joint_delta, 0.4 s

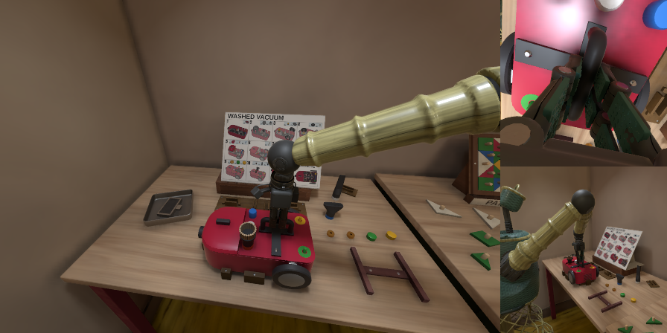R joints 132 18 61 120 -59 -61 -18, 538 76 181, 1 0 -100, 98 21 1, 16. Torso joints 589. Base. Camera 135 29 624, 81 28 -52, 33 -94 0

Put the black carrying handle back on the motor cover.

R499498498500498504501494 B500500500
